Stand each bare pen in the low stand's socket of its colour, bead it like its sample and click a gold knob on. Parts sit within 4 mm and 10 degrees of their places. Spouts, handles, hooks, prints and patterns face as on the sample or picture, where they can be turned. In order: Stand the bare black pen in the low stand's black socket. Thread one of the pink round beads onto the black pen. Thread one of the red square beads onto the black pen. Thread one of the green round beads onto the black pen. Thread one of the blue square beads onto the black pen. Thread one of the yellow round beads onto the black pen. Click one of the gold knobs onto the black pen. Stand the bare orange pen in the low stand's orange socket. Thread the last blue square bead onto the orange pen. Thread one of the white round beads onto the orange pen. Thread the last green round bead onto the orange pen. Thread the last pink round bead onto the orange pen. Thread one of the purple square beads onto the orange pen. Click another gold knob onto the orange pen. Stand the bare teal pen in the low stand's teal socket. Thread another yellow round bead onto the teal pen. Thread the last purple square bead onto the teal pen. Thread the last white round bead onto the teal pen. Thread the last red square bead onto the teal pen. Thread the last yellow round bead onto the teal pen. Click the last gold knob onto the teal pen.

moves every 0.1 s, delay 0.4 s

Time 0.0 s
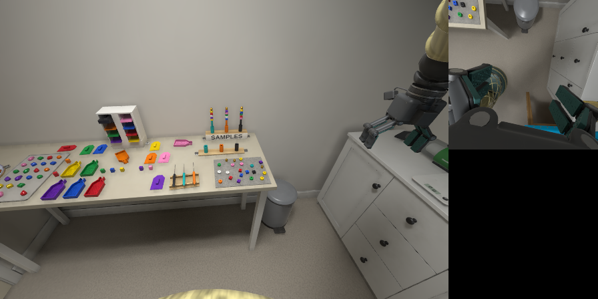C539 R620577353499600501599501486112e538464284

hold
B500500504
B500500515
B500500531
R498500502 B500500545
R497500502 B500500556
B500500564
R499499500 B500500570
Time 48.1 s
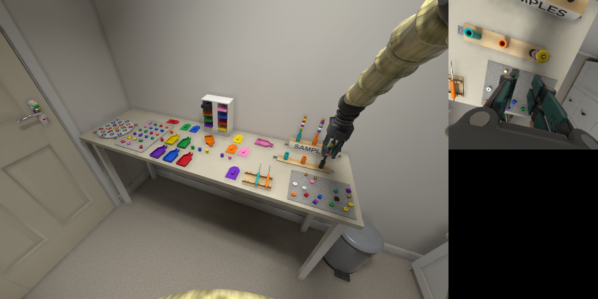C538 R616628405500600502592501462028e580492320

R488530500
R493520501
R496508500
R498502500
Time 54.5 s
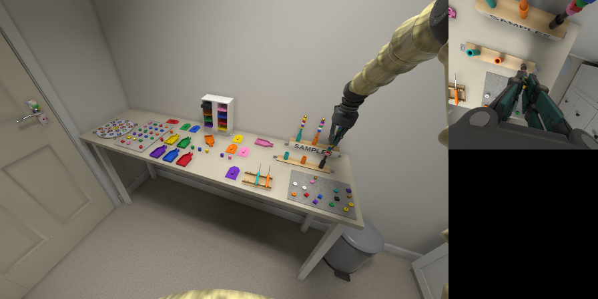C539 R628616417500600501592501462008e586497322

R500508500
hold
hold
R500504500
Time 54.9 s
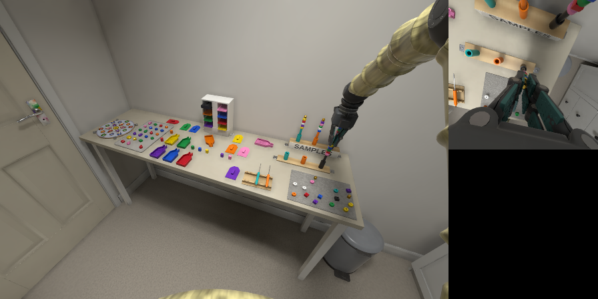C538 R628617417500600502592501462008e587498322

R500501499500500500510
R499500499500500500504
hold
hold
R500499500500500500516
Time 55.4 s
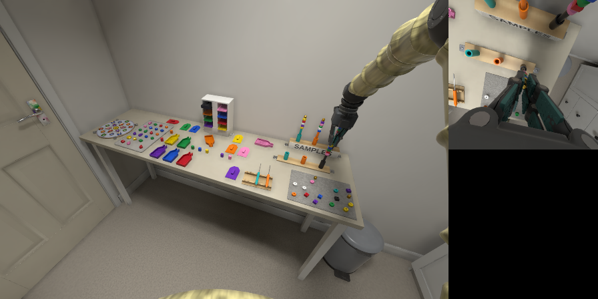C539 R628617417500600502592501462008e587497322

hold
hold
hold
hold
hold
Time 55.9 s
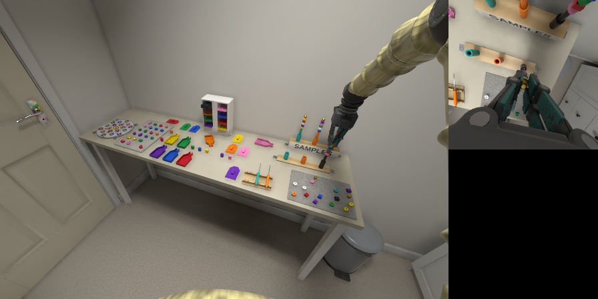C539 R628617417500600501592501462015e587497322

R499499500
R499498499500500500472
hold
hold
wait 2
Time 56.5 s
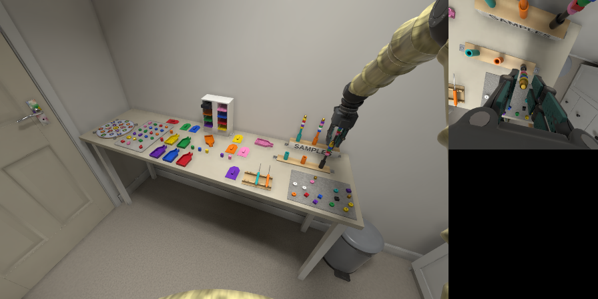C539 R628617417500600501592501462028e587497322

R500500500500498500500
R500500500500496500500
R500500500500495500500
R499500501500494500500
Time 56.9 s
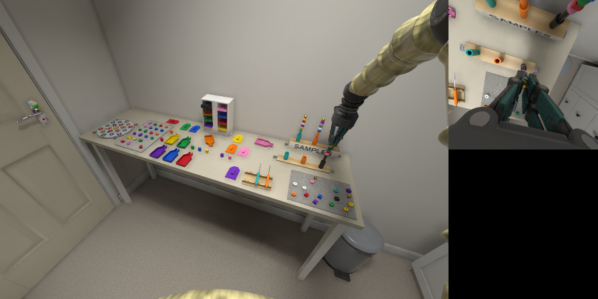C539 R628617417500600501592501462008e587497321

R499500501500494500500e500500500
R500500500500495500500
R500500500500495500500
R500500500500495500510
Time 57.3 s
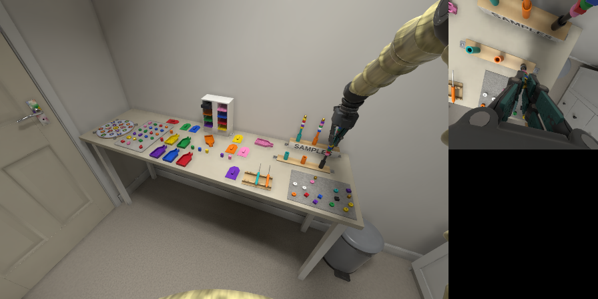C539 R628617417500600501595501469008e588497321

R500500500501497500504
hold
R499499500
R499499500500500500516
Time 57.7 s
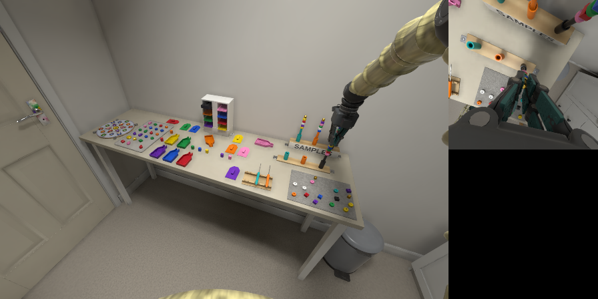C539 R628617417500600501597501476011e588497321

hold
hold
hold
hold
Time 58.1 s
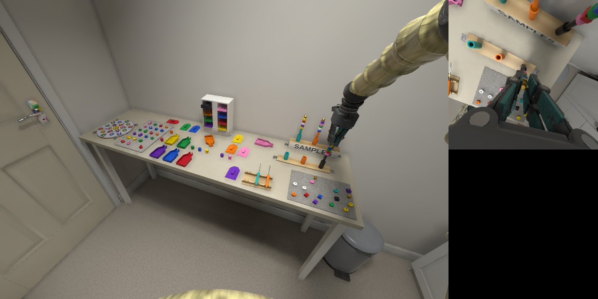C539 R628617417499600502597501477014e589497321

hold
R498500499
R497500499499501500472
R497499499
R499499499500500500500
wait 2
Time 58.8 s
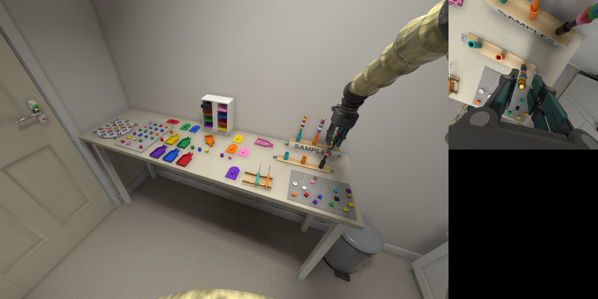C539 R627617417499600502597501477028e588497321

R501500501
R502500502500500500510
R502500501500500500504
hold
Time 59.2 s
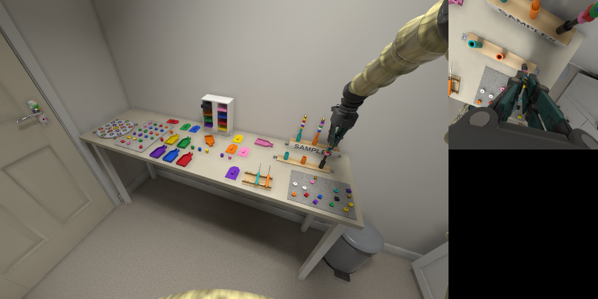C539 R627617417499600501597501476008e588497321

hold
R499499500500500500516
hold
hold
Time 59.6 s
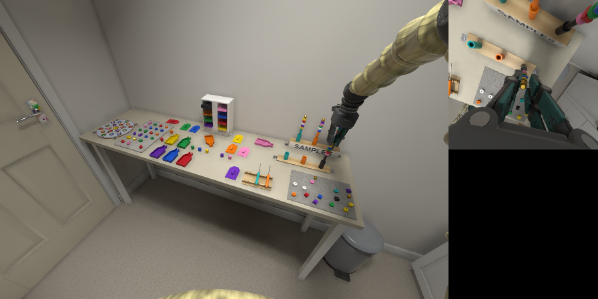C539 R628617417499600501597501476013e589497321

hold
hold
hold
R499500499
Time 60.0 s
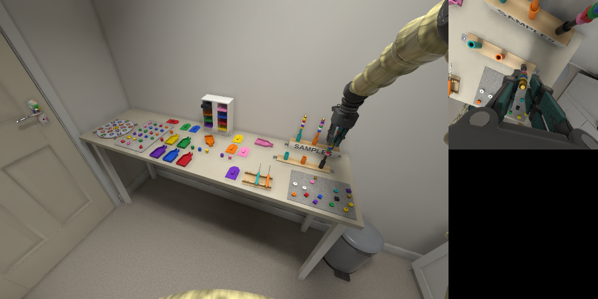C539 R628617417499600501597501476028e589497321

R498500498500500499472
R498499498
R498499499
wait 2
R500500500500502501500
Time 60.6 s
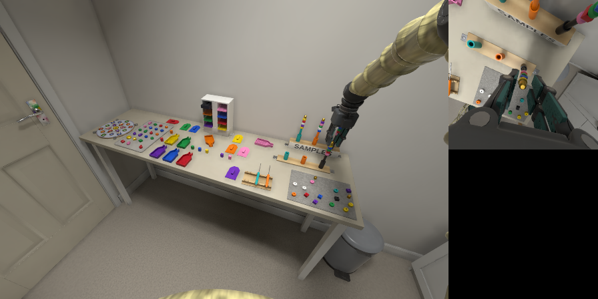C539 R627617417500600501597500476019e588497321

R500499500500505501500
R501499501500507500500
R500499501500507500500
R500500501500507500500
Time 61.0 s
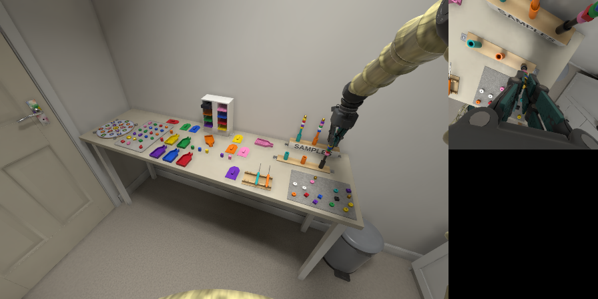C539 R627617416500600501597500476008e588497321

R501499501500506500510
R501499500500503500504
R500500500501501500514
hold
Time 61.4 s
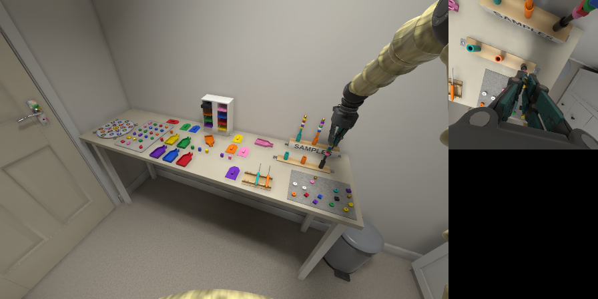C539 R628617417499600501594501467008e587497322

hold
hold
hold
hold
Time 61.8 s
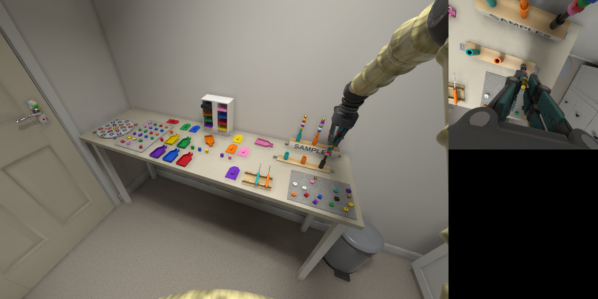C539 R628617417499600502593501463016e587497322

R496499490
R490498479499500500500
R481499469498500500500
R472501466496500501503
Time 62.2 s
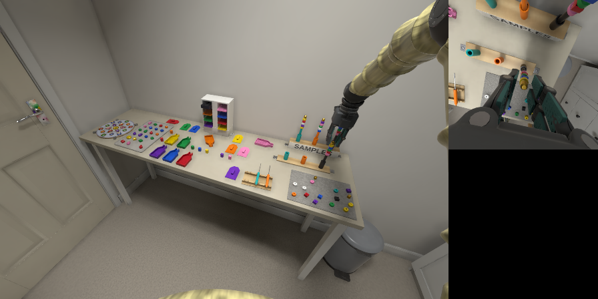C539 R628617417499600502593501463028e587497322

R461507475491499503500
R452512487487498505500
R448516493485498505500
R447516493484499505500
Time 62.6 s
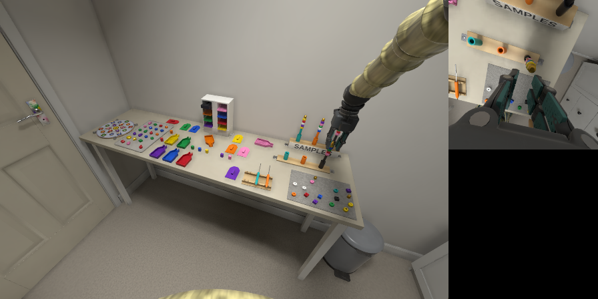C539 R622617407499600500593501463028e584492318

R447514493484499506500
R446515493485498506500
R448515493485498506500
R448515493485499506500
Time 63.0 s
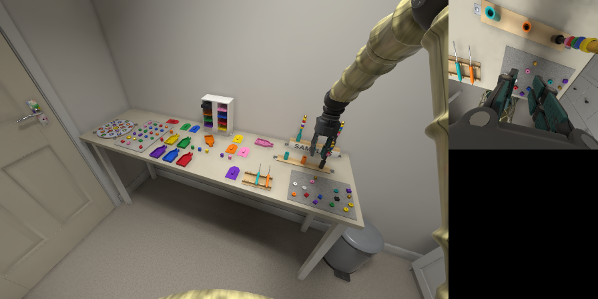C539 R599623401492597479594500465031e573494322

R447517493485499506500
R449519494486498506500e481528520
R456525494489499505500
R464530494491499504500
